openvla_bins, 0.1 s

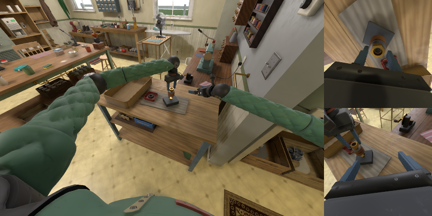R 254 -135 787, -37 -20 91, 90 -31 30, 110. L 77 -164 887, 0 70 72, -86 37 -36, 52. Base. Camera 1487, 0 -70 -71

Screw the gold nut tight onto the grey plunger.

128 128 128 128 128 128 255 128 128 127 128 97 97 121 128 128 128
